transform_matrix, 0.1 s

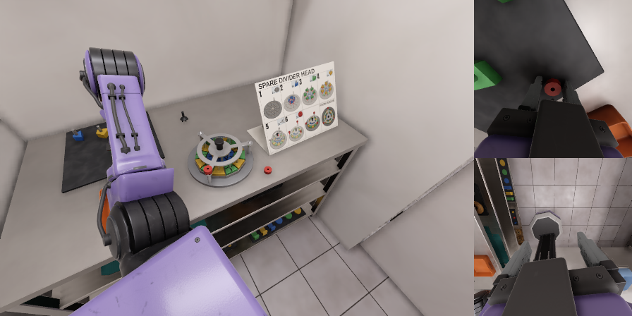R 388 -170 385, 0 0 -100, 0 -100 0, 94. L 121 756 25, 0 0 -100, 49 -87 0, 44. Base. Head 52 48. Camera 99 63 628, 41 53 -74, 79 -62 0
right matrix: 1.000 0.001 0.000 0.388 0.001 -1.000 0.001 -0.170 0.000 -0.001 -1.000 0.385; gripper: 0.094
left matrix: 0.871 0.490 0.002 0.121 0.490 -0.871 0.004 0.756 0.004 -0.002 -1.000 0.025; gripper: 0.044
base: 0.000 0.000 0.000
head: 0.906 0.838

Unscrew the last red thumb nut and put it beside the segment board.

right matrix: 1.000 0.001 0.000 0.388 0.001 -1.000 0.002 -0.170 0.000 -0.002 -1.000 0.385
left matrix: 0.870 0.493 0.003 0.121 0.493 -0.870 0.004 0.756 0.004 -0.002 -1.000 0.030
